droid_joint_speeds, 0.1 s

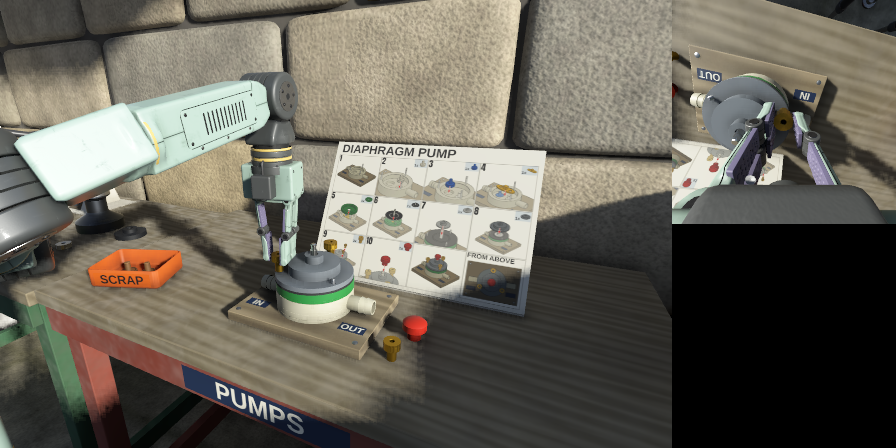R joints 114 110 -70 112 -64 100 -11, 475 -327 122, 0 0 -100, -25 97 0, 23. Torso joints 561. Base. Camera 7 -710 372, 82 47 -33, 49 -87 -1

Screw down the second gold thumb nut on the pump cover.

[0.02, 0.04, 0.00, -0.01, 0.04, -0.03, 2.20, 0.86, -0.008, 0.000, 0.000, 0.00]
